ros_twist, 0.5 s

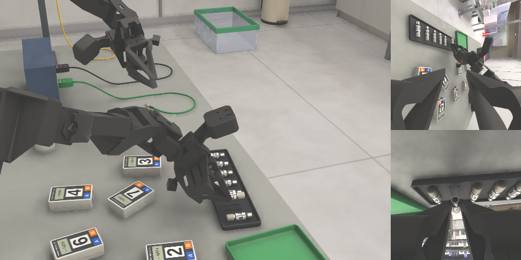R 523 -146 37, 66 -15 -73, 23 97 1, 11. L 467 85 169, 12 -88 -47, -16 -48 86, 30. Camera 193 -730 561, 36 78 -51, 91 -40 2

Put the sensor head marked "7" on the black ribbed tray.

right_twist: {linear: {x: 0.007, y: 0.000, z: -0.023}, angular: {x: 0.01, y: -0.01, z: 0.01}}
right_gripper: {position: 0.001}
left_twist: {linear: {x: -0.001, y: 0.001, z: 0.000}, angular: {x: 0.00, y: 0.00, z: 0.00}}
left_gripper: {position: 0.030}
